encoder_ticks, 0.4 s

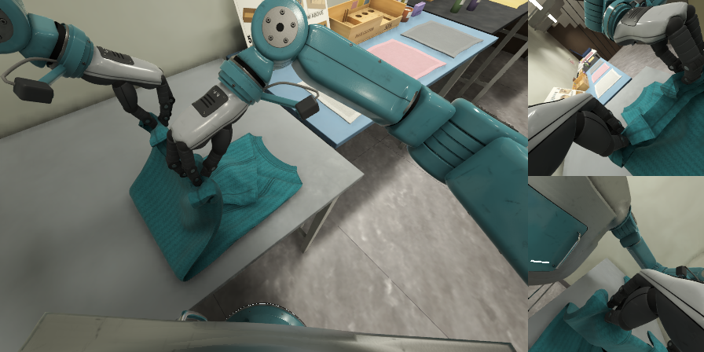R joints 83 6 -67 90 115 -74 -51, 350 117 209, -20 24 -95, -60 73 31, 1, tips 14 36 125, 22 52 126, 3 52 125. L joints 75 62 -48 119 88 -75 2, 471 218 209, 0 -1 -100, -64 77 -1, 1, tips 15 -35 124, 21 -50 125, 6 -51 126. Torso joints 251. Base. Head 3 56. Camera 162 4 493, 56 3 -83, 5 -100 0
2998,2121,1287,3068,3356,1201,1470,1,14,36,125,22,52,126,3,52,125,2901,2753,1498,3403,3045,1195,2074,1,15,-35,124,21,-50,125,6,-51,126,251,0,0,2048,2084,2685

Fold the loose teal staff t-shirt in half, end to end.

2950,2170,1300,3024,3370,1156,1369,0,20,73,106,18,28,113,5,40,119,2929,2614,1425,3305,2957,1141,2095,0,20,-72,106,19,-27,113,5,-38,118,251,0,0,2048,2085,2685
